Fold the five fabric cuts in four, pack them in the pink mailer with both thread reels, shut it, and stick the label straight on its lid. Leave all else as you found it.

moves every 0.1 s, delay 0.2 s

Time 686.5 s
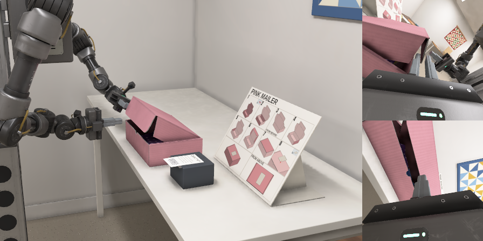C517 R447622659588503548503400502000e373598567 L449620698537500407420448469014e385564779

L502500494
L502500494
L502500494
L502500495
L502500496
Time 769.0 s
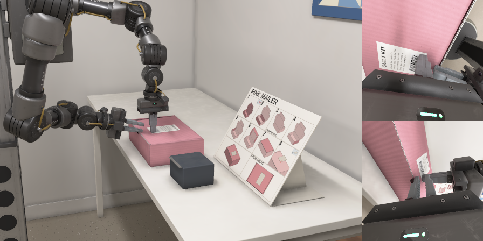C517 R466630667590527533526404509014e382602587 L476634665500600500407500463000e459528712

R499480492 L499481503
R500481489499499502500 L499482506
R500482488499499503500 L499482508
R501483486499498503500 L497483510
R501485484499498503500 L496484511
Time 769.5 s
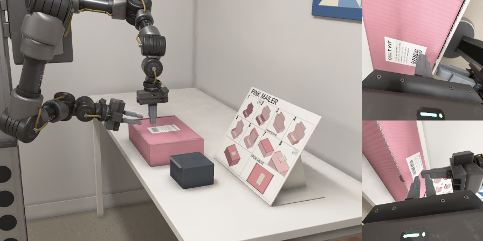C517 R465620662589531534529405511014e379601582 L476624667500600500407500463000e460521716

R501489486499499503500 L497488509
R501493490499499502500 L499492506
L499497503
hold
R500500500
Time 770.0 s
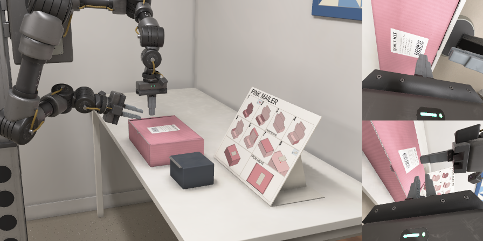C517 R466615657587535536532406513014e379601578 L475618670500600500407500463000e460517720

hold
hold
R500498497500500501540 L499498501500500500540
R501496493500500501540 L498495503500500500540
R501493486499500502540 L497489508499500499540
R502491480499500502540 L495484511499500499540
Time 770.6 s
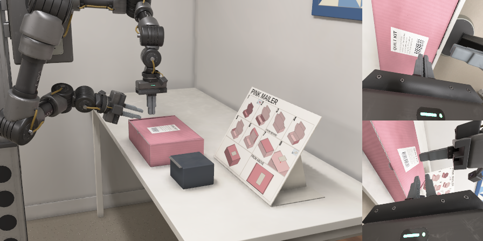C517 R466614655586536536533407513025e378601577 L474617671500600500407500463024e459516721

R502489474499500502540 L493480514498499499540
R503488470499500502540 L491478516498499500540
R503488469499500503540 L491478518498500500540
R504490468499500503534 L490480519498500500536
R504492468499499502500 L490481519498500499500
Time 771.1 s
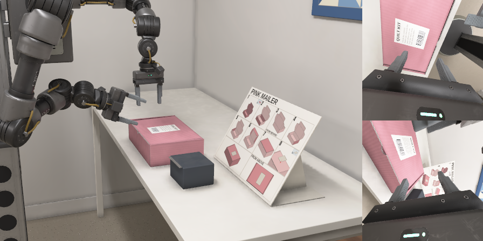C517 R467608641584540535537408515097e377600568 L470607679502600497407500462096e457509732

R505494468499499501500e509497468 L489482520
R506495467499500501500e512496466 L488483520499500500500
R507496467499500502500e513495465 L486484520498500500500
R507496470e513494465 L487486519
R506497474500499501500e513493467 L488489517498500500500
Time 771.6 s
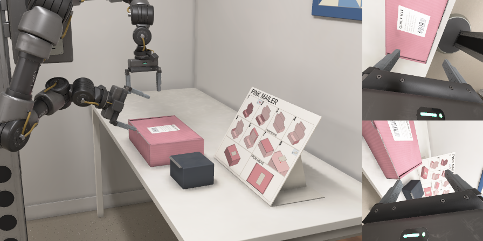C517 R470605625583543536540410517110e381598552 L464598689503600494407500462110e450502745

R504499482e510494475 L491493512499500500500
R503500488e507495483 L494495508
R502500494 L498498503500500500500
L499499501
hold
